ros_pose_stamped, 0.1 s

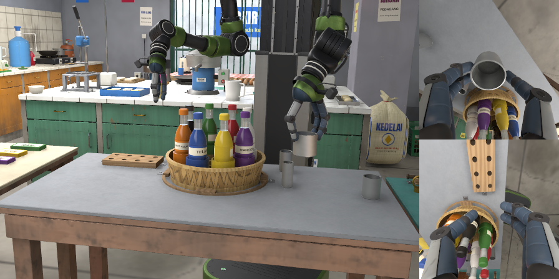R 391 -285 1005, 0 0 -100, -92 -39 0, 40, tips 0 -29 145, 12 27 146, -12 28 147. L 556 315 972, 1 0 -100, 88 -48 1, 52, tips 0 34 145, 12 -35 147, -12 -35 147. Base. Camera 1627 663 1210, -84 -50 -23, -51 86 1
right_pose: {position: {x: 0.3912, y: -0.2851, z: 1.0047}, orientation: {x: -0.835, y: 0.550, z: -0.002, w: 0.001}}
right_gripper: {position: 0.0395}
right_thumb: {thumb_x: 0.0000, thumb_y: -0.0292, thumb_z: 0.1454}
right_index: {index_x: 0.0115, index_y: 0.0275, index_z: 0.1462}
right_middle: {middle_x: -0.0115, middle_y: 0.0275, middle_z: 0.1466}
left_pose: {position: {x: 0.5561, y: 0.3149, z: 0.9723}, orientation: {x: 0.859, y: 0.512, z: 0.006, w: 0.003}}
left_gripper: {position: 0.0518}
left_thumb: {thumb_x: 0.0000, thumb_y: 0.0342, thumb_z: 0.1451}
left_index: {index_x: 0.0115, index_y: -0.0346, index_z: 0.1465}
left_middle: {middle_x: -0.0115, middle_y: -0.0350, middle_z: 0.1467}
base: {forward: 0.0000, left: 0.0000, turn_left: 0.000}

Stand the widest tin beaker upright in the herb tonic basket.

right_pose: {position: {x: 0.3911, y: -0.2852, z: 1.0047}, orientation: {x: -0.835, y: 0.550, z: -0.002, w: 0.001}}
right_gripper: {position: 0.0392}
right_thumb: {thumb_x: 0.0000, thumb_y: -0.0287, thumb_z: 0.1448}
right_index: {index_x: 0.0115, index_y: 0.0269, index_z: 0.1464}
right_middle: {middle_x: -0.0115, middle_y: 0.0279, middle_z: 0.1467}
left_pose: {position: {x: 0.5359, y: 0.2608, z: 1.0066}, orientation: {x: 0.891, y: 0.454, z: 0.001, w: 0.002}}
left_gripper: {position: 0.0374}
left_thumb: {thumb_x: 0.0000, thumb_y: 0.0206, thumb_z: 0.1423}
left_index: {index_x: 0.0115, index_y: -0.0237, index_z: 0.1446}
left_middle: {middle_x: -0.0115, middle_y: -0.0231, middle_z: 0.1447}
base: {forward: 0.0000, left: -0.0002, turn_left: 0.000}
